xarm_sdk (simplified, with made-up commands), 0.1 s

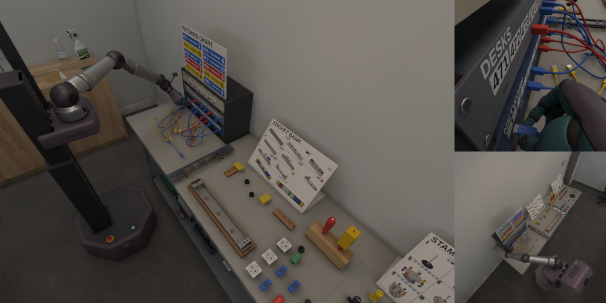R 731 168 853, 58 1 -82, -5 -100 -5, 1, tips 15 36 124, 16 58 125, 7 45 63, -10 43 56, -22 42 51. Base. Camera 135 -1226 1842, 41 58 -70, 83 -55 2
arm.set_servo_cartesian([731.3, 168.4, 853.1, -176.8, -35.3, -4.5])
arm.set_gripper_position(7)
arm.move_thumb(14.7, 35.8, 123.6)
arm.move_index(15.9, 58.3, 124.7)
arm.move_middle(6.6, 44.9, 62.6)
arm.move_ring(-10.4, 43.4, 56.1)
arm.move_little(-21.7, 41.8, 50.9)
base.move(0.0, 0.0, 0.0)

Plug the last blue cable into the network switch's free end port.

arm.set_servo_cartesian([739.0, 170.4, 854.5, -176.7, -35.6, -4.3])
arm.set_gripper_position(0)
arm.move_thumb(20.7, 64.1, 110.8)
arm.move_index(21.8, 29.5, 109.8)
arm.move_middle(6.6, 44.9, 62.4)
arm.move_ring(-10.6, 43.5, 55.9)
arm.move_little(-21.4, 41.1, 50.9)
